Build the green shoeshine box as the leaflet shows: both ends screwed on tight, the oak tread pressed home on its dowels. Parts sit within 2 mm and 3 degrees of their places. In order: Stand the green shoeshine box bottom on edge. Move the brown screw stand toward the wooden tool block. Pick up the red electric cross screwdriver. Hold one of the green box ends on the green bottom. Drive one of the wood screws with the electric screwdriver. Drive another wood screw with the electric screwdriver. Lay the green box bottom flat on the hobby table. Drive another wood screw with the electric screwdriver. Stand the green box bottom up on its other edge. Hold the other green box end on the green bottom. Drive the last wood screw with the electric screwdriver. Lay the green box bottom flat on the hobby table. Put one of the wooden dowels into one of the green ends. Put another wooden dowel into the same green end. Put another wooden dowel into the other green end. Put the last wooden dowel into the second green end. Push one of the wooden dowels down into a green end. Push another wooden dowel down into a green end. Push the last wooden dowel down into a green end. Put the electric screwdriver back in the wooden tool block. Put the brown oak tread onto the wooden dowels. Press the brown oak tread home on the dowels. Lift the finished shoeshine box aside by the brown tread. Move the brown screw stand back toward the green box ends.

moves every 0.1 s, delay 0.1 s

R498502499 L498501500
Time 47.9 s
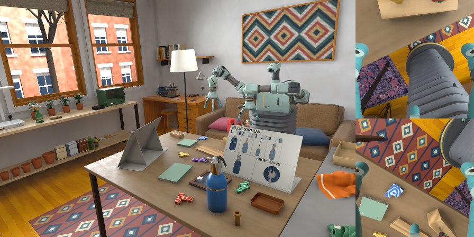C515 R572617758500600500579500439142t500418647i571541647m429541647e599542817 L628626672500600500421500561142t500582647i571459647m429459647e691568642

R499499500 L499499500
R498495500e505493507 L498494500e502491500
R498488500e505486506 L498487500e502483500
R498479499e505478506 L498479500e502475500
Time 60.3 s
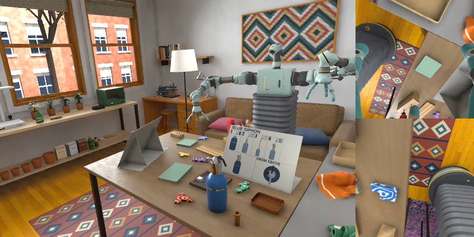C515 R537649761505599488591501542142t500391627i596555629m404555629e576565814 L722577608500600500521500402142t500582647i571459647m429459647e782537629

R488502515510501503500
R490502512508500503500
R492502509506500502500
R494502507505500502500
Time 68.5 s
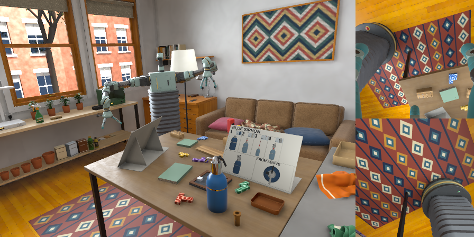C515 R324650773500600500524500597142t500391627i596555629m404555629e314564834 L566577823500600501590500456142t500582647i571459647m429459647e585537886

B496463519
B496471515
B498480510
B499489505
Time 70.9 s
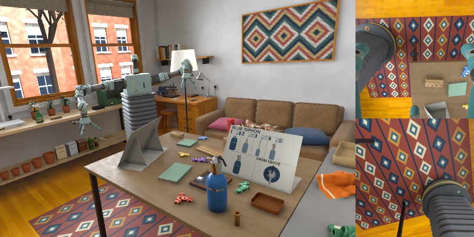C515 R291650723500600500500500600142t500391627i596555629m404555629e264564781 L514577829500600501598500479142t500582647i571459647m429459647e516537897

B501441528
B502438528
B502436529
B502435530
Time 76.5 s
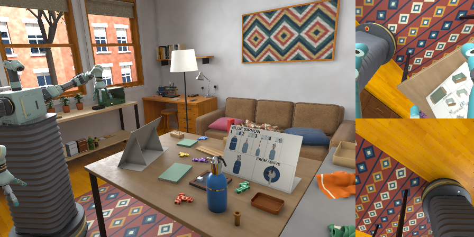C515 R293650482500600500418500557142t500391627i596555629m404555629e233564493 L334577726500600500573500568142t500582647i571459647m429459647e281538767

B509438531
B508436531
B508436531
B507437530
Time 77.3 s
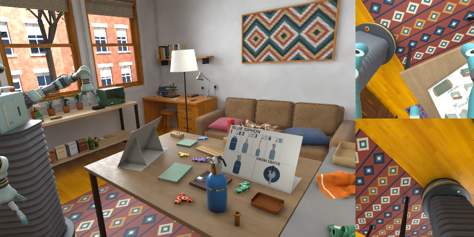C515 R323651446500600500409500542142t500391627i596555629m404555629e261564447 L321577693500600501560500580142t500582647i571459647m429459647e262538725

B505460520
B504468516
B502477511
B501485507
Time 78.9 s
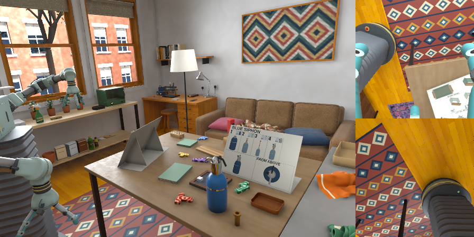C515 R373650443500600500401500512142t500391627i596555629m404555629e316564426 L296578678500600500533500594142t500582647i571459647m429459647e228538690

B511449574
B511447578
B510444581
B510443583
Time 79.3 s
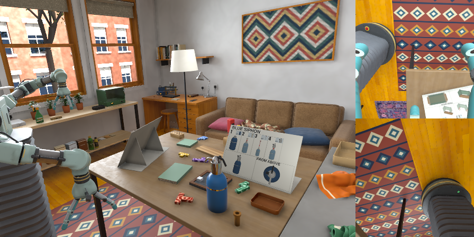C515 R406651459500600500400500491142t500391627i596555629m404555629e353564429 L280578672499600500512500599142t500582647i571459647m429459647e210537667

B510441585
B511441587
B512440588
B513440588
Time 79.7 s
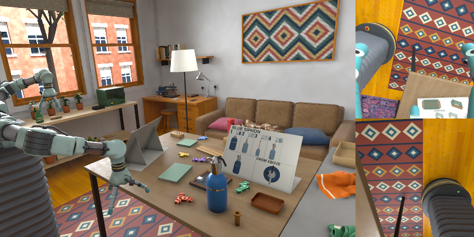C515 R437650483500600500406500466142t500391627i596555629m404555629e394564442 L262577658500600500487500599142t500582647i571459647m429459647e195537637

B512440587
B512442585
B511443583
B511445580
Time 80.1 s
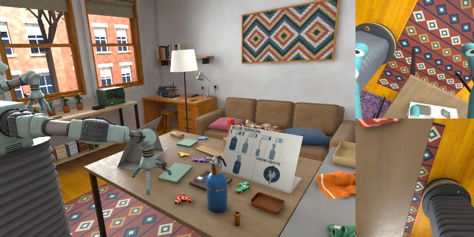C515 R462651515500600500417500444142t500391627i596555629m404555629e429564464 L249577642500600500463500593142t500582647i571459647m429459647e189537604

B510447577
B511449575
B510452571
B509456564
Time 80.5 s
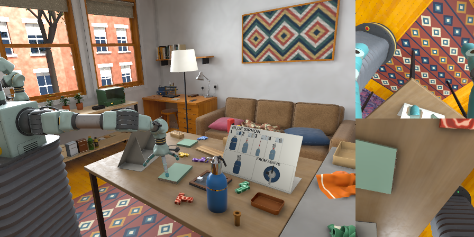C515 R473648547501600501432501427142t500391627i596555629m404555629e455564493 L236577622501600500443500582142t500582647i571459647m429459647e192537577

B507460557
B505464551
B504469546
B503474539
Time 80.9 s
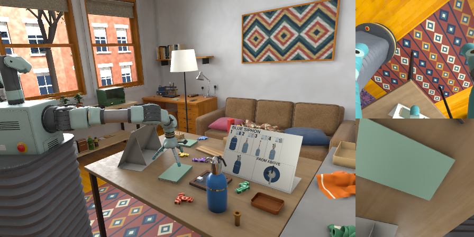C515 R481650574500600500445500417142t500391627i596555629m404555629e470564515 L236577611500600500430500572142t500582647i571459647m429459647e196537557

B503479532
B502483524
B502488517
B501493510
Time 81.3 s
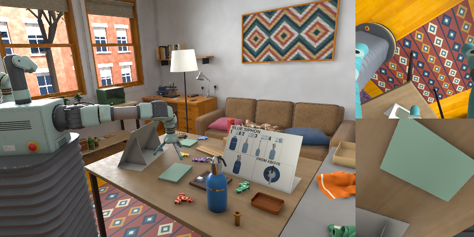C515 R482650588500600500452500412142t500391627i596555629m404555629e475564526 L235577603500600500424500565142t500582647i571459647m429459647e200536548

hold
hold
hold
hold
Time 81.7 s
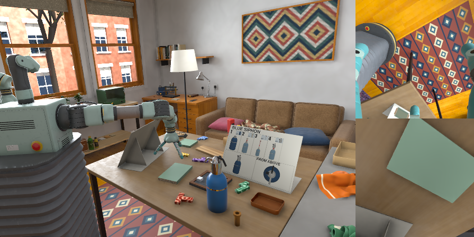C515 R482649590501600500453501412142t500391627i596555629m404555629e476564527 L234577601500600500424500565142t500582647i571459647m429459647e200536547

hold
hold
hold
hold
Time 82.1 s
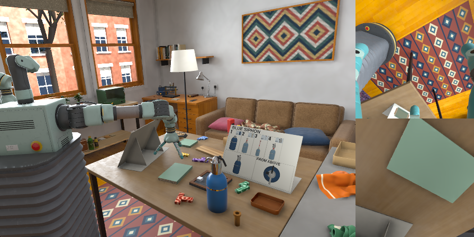C515 R482650590500600500453500412142t500391627i596555629m404555629e476564527 L235577602500600500424500565142t500582647i571459647m429459647e200536547

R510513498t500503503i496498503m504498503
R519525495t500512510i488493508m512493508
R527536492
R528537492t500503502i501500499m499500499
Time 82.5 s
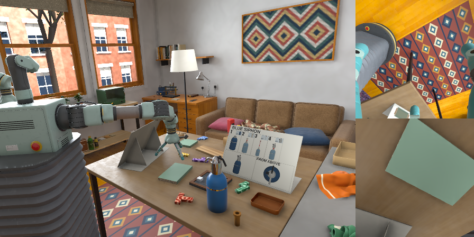C515 R485654588500600500453500412142t500398633i588551634m412551634e475566528 L234577602500600500424500565142t500582647i571459647m429459647e200536547

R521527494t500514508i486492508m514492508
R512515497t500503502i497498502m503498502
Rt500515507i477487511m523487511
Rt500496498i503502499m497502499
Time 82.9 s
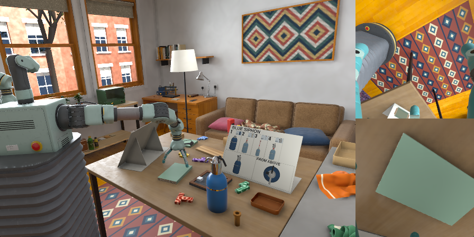C515 R491662586500600500453500412142t500408640i580546639m420546639e474569530 L235577602500600500424500565142t500582647i571459647m429459647e200536547

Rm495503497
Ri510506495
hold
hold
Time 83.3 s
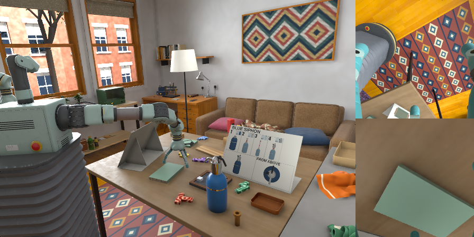C515 R491662586500600500453500412142t500405638i582548639m418547638e474569530 L234577602500600500424500565142t500582647i571459647m429459647e200536547

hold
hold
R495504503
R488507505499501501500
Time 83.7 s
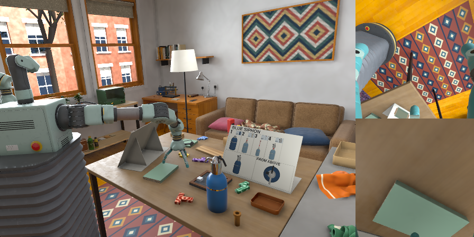C515 R491662586500600500453500412142t500404638i583548638m417548638e474569530 L235577602500600500424500565142t500582647i571459647m429459647e200536547

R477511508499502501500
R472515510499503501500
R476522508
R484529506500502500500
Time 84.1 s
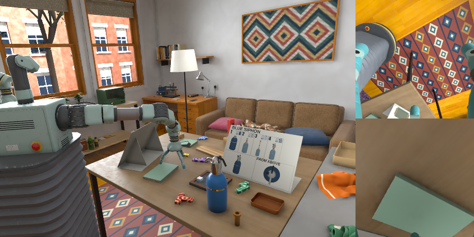C515 R483665588500600499451499413142t500404638i583548638m417548638e474570533 L235577602500600500424500565142t500582647i571459647m429459647e200536547

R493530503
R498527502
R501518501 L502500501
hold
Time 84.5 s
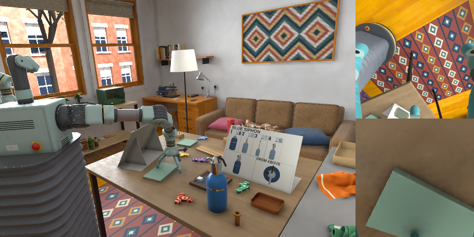C515 R480673589499600500450500413142t500404638i583548638m416549636e472574536 L235577602500600500424500565142t500582647i571459647m429459647e200536547

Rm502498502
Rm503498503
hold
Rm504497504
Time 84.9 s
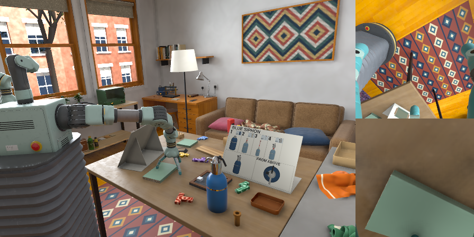C515 R480674589497600500450499414142t500404638i583548638m415550636e472574536 L235577601500600500424500565142t500582647i571459647m429459647e200536547

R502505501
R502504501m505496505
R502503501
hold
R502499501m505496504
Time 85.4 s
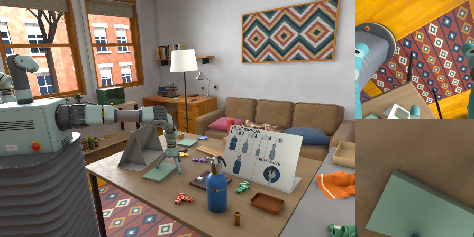C515 R480674589497600500450499413142t500404638i583548638m415549637e472574536 L235577601500600500424500565142t500582647i571459647m429459647e200536547

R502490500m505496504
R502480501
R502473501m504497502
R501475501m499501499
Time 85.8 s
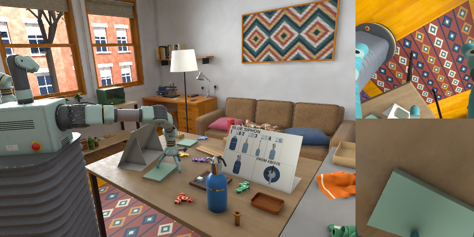C515 R480671589499600500450499413142t500404638i583548638m419546640e473572534 L235577602500600500424500565142t500582647i571459647m429459647e200536547

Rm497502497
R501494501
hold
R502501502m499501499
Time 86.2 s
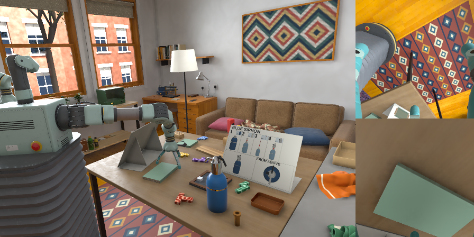C515 R480664589500600500450500413142t500404638i583548638m418547638e474569532 L235577601500600500424500565142t500582647i571459647m429459647e200536547

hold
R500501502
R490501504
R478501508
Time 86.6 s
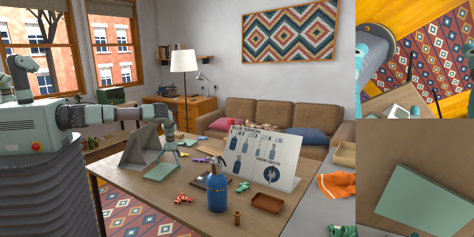C515 R479664589500600500450500413142t500404638i583548638m417548638e474569532 L235577602500600500424500565142t500582647i571459647m429459647e200536547

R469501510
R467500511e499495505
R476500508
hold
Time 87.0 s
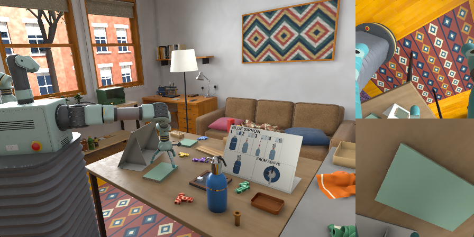C515 R469663592500600500450500413142t500404638i583548638m417548638e473569534 L235577602500600500424500565142t500582647i571459647m429459647e200536547

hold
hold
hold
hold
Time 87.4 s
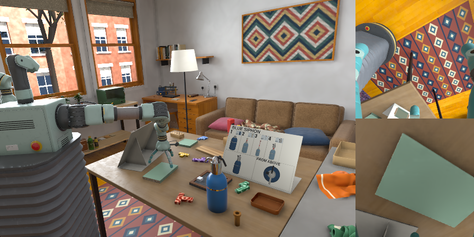C515 R468663592500600500450500413142t500404638i583548638m417548638e473568534 L235577601500600500424500565142t500582647i571459647m429459647e200536547

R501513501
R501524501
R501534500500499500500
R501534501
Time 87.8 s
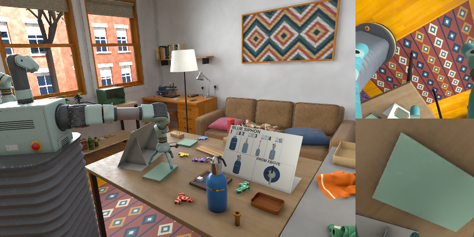C515 R468667592500600500450500413142t500404638i583548638m417548638e473570535 L235577601500600500424500565142t500582647i571459647m429459647e200536547

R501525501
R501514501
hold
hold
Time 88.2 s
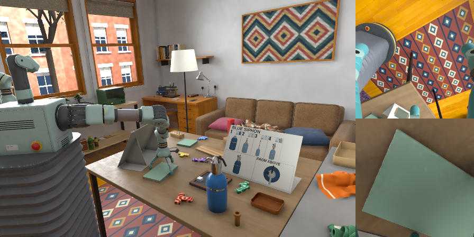C515 R467675592500600500451500413142t500404638i583548638m417548638e471574538 L235577602500600500424500565142t500582647i571459647m429459647e200536547

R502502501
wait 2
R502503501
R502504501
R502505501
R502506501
